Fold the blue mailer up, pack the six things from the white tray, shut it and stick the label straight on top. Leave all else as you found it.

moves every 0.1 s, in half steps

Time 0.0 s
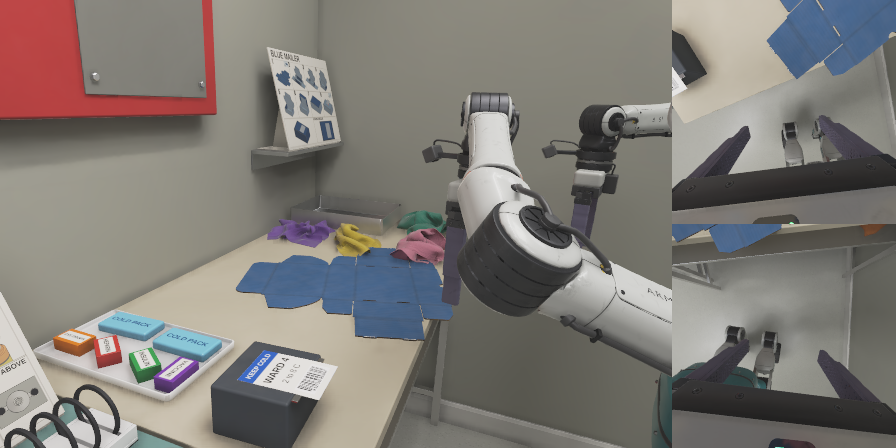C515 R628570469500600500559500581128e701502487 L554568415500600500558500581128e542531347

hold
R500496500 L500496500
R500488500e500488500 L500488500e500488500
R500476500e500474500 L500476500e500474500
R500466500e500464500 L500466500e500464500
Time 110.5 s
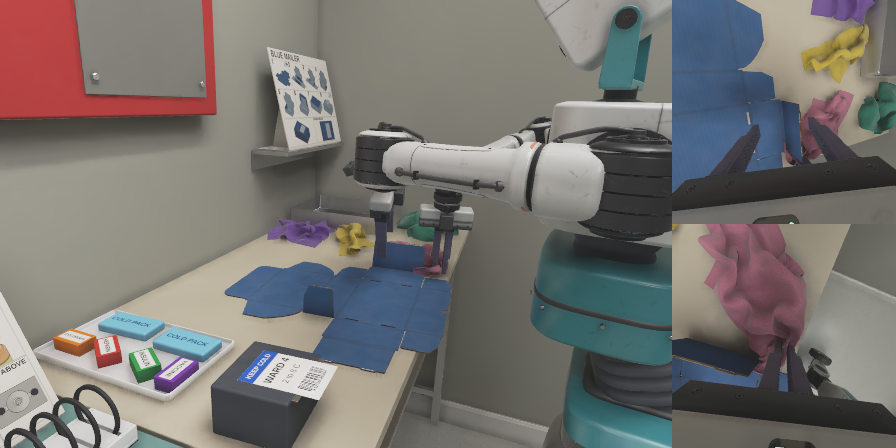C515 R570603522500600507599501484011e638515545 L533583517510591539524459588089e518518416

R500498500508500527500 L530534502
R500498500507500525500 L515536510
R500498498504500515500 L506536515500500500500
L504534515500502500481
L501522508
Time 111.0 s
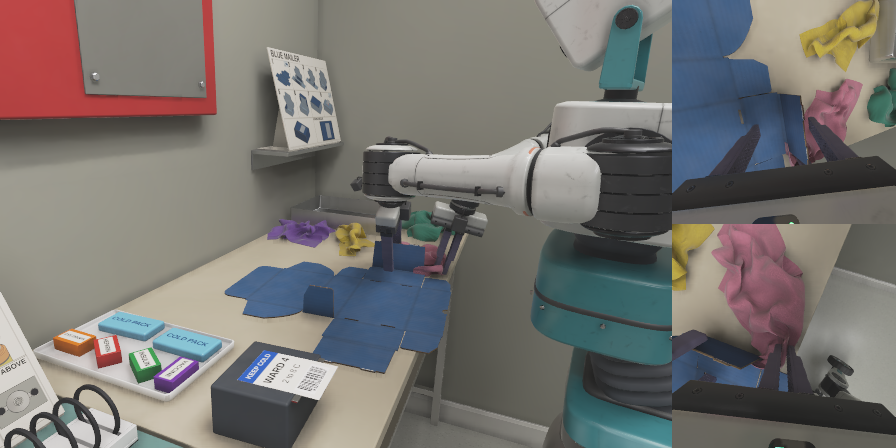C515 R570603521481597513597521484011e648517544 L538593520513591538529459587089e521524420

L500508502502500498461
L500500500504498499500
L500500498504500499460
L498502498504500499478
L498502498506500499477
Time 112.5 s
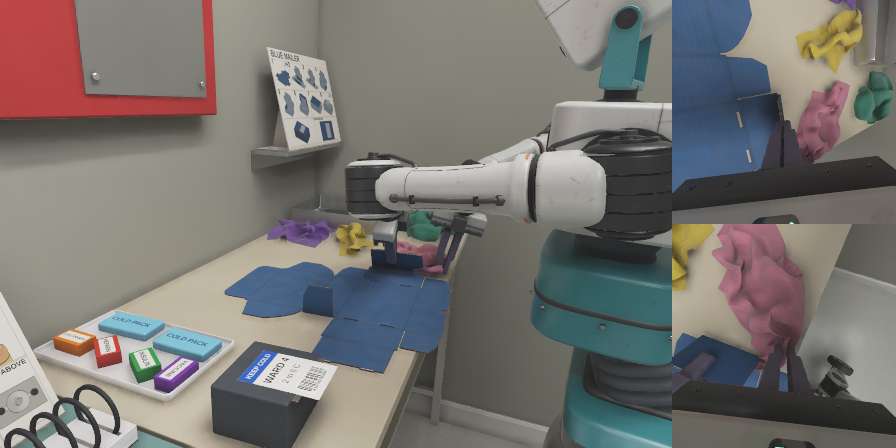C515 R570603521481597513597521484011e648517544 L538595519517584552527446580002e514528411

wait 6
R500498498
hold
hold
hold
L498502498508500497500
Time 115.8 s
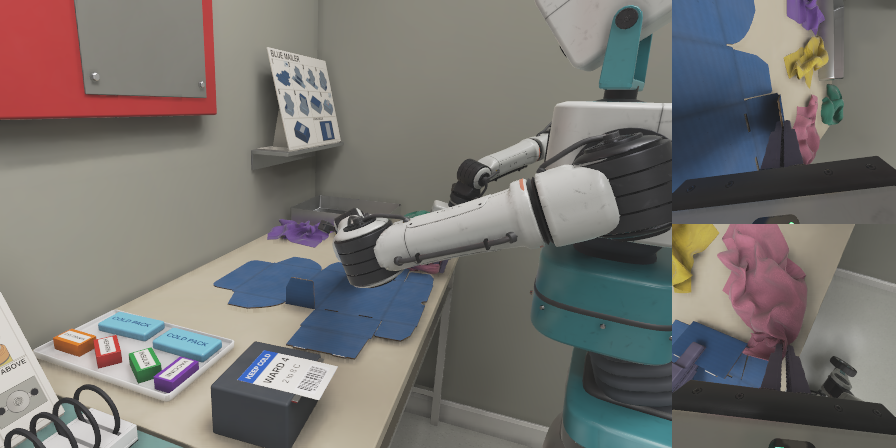C515 R569602522480597514596523484008e648517544 L529597525529556578518417553002e513548398

L475500507506494503500
L469502508508494501500
L467502508510494501500
L463502507510492501500
L461504507510490501500
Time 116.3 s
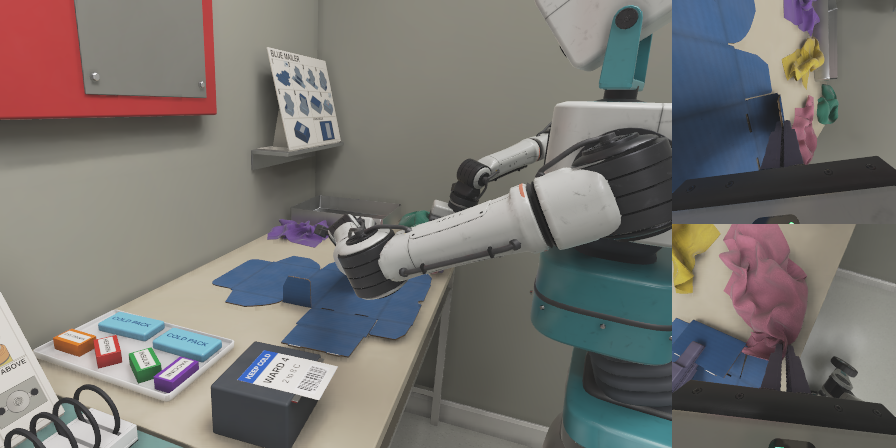C515 R568602522479597514596523484008e648517544 L528597525532550580516414548002e515552397

L459504506510490503500
L459502506
L456502508503490505500
L454502510
L454502508
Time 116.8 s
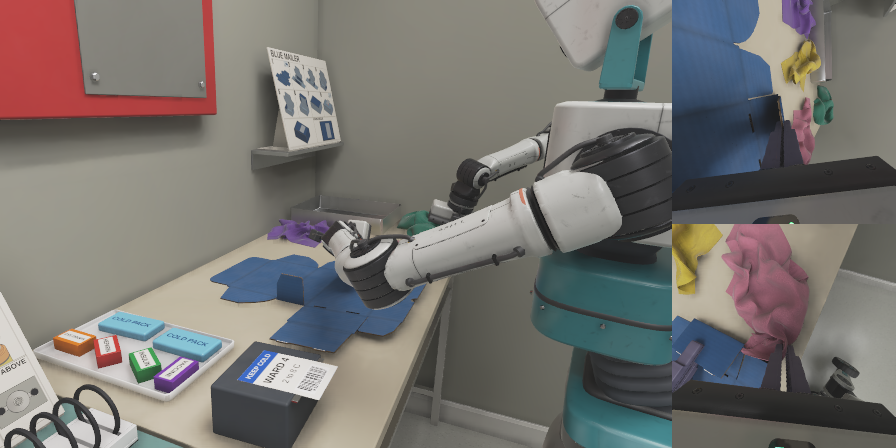C515 R567601522478597515596524484008e648517544 L526597526534546582515411544002e517555398

hold
hold
hold
hold
hold
R522508503
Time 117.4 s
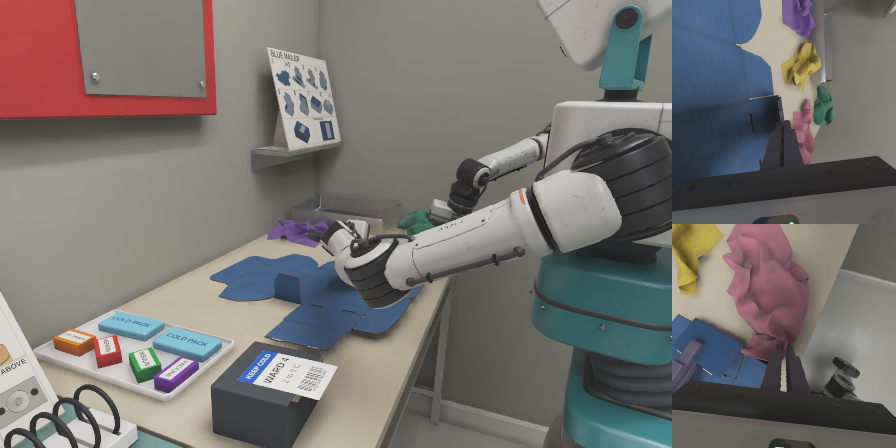C515 R567601522478596515596524484008e648517544 L525597526533546582514411544002e517555398

R520506515
R517506521 L461502505
R517506525
R517504525
R517504527
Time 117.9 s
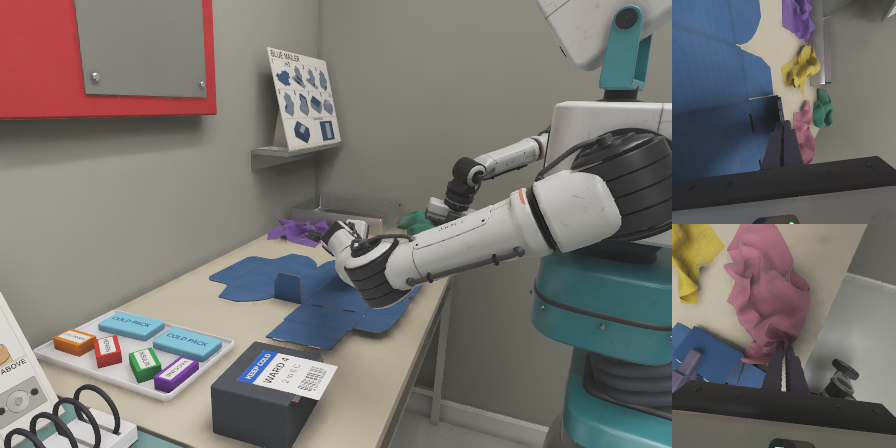C515 R567601529478597514596524484006e650517544 L524597527532546583514411544002e517555398

R514506528
R514506530501500494490
R516504530
R516504532
R515506534
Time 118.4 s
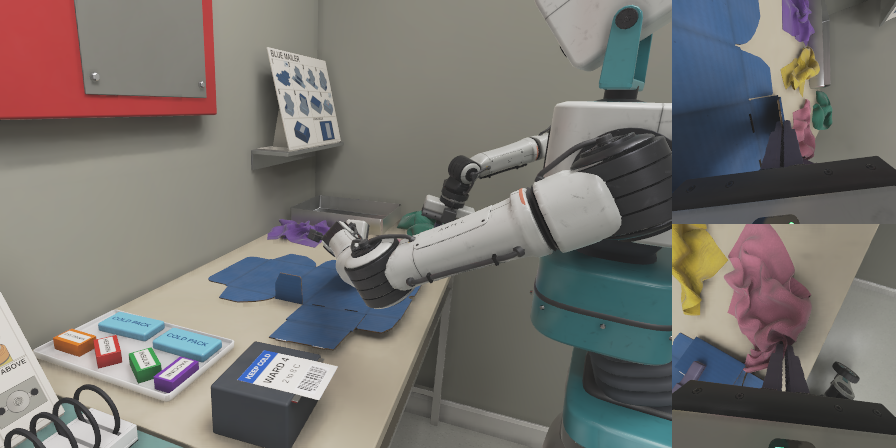C515 R565601535478597513596524484003e651517544 L524597528530545584513411543002e517555398

R517506537
R519506537
R521506537
R522506529e504494501
Re504494501
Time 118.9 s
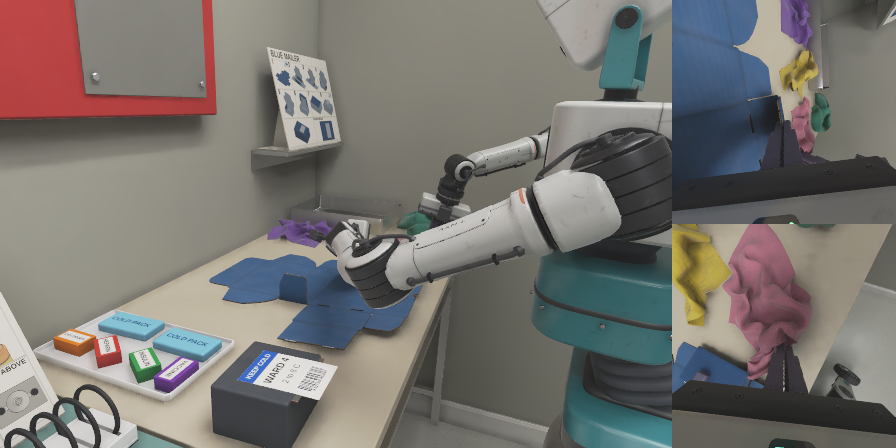C515 R564601541477597512596524485003e651516544 L524597529529544585512410543002e517555398

hold
hold
hold
L468506483
hold
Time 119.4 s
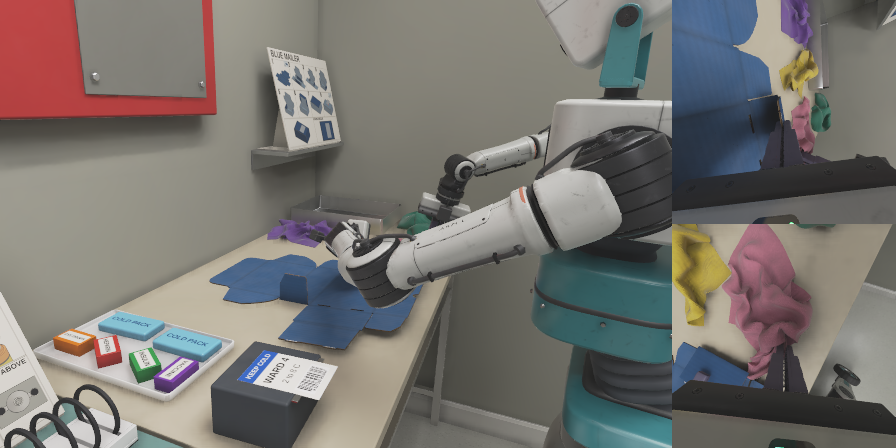C515 R564601541477597512596524485003e651516544 L524597529529544585512410543002e518555398

hold
hold
hold
hold
hold
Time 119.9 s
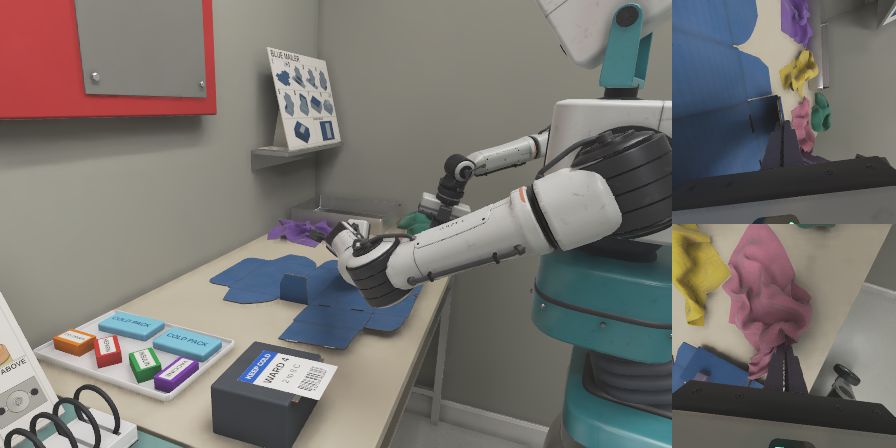C515 R564601541477597512596524485003e651516544 L524597529529544585512410543002e518555398

hold
hold
hold
hold
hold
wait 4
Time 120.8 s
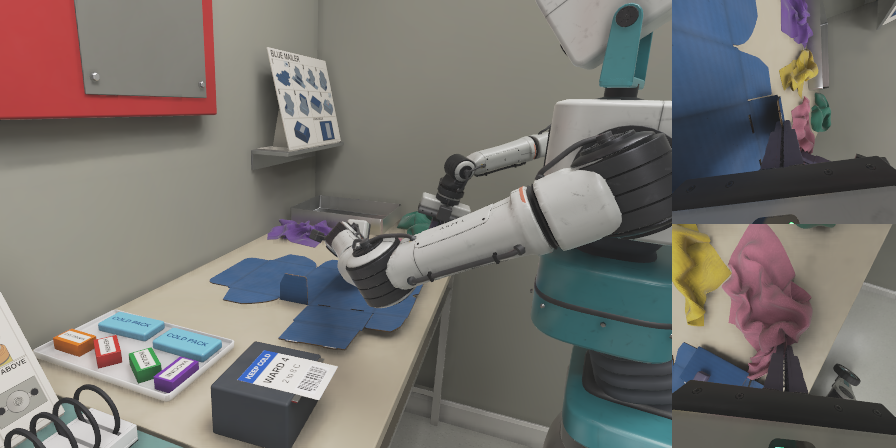C515 R564601541477597512596524485003e651516544 L524597529529544585512410543002e518555398

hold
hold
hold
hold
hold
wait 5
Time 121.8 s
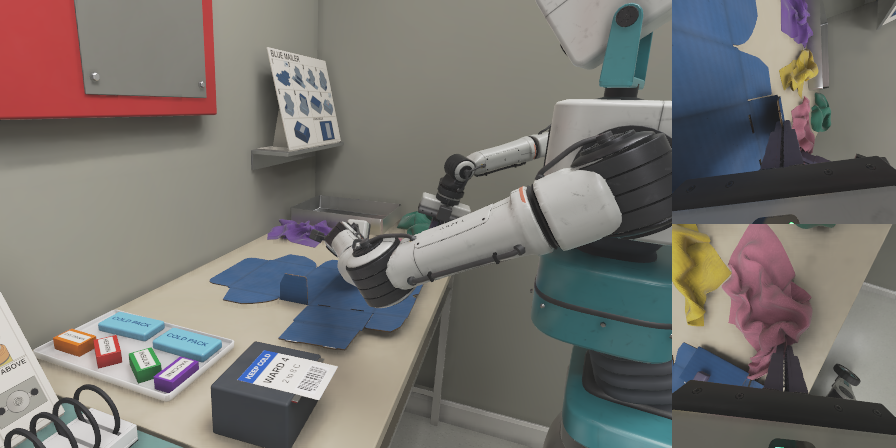C515 R564601541477597512596524485003e651516544 L524597529529544585512410543002e518555398

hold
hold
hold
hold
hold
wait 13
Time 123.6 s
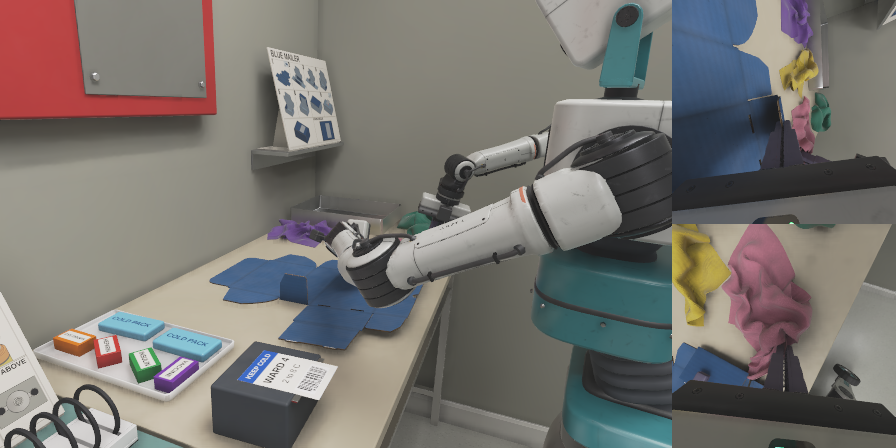C515 R564601541478597512596524485003e651516544 L524597529529544585512410543002e518555398

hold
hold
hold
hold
R512508518502502486500
R503508521500502482500
